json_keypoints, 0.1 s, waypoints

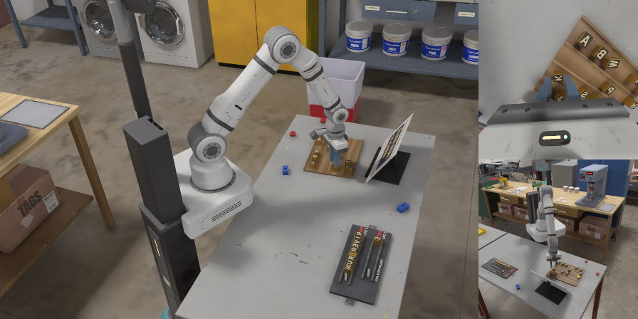R 526 -149 56, 0 0 -100, 31 95 0, 27. Base. Camera -589 -1168 1244, 44 66 -61, 79 -60 -9
{"arm": {"points": [525.1, -148.6, 176.2, 518.3, -171.3, 56.2, 533.0, -126.3, 56.2]}, "base": [0.0, 0.0, 0.000]}

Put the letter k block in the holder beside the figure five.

{"arm": {"points": [525.1, -148.8, 169.6, 518.1, -171.2, 49.5, 533.5, -126.4, 49.6]}, "base": [-0.1, 0.0, -0.001]}
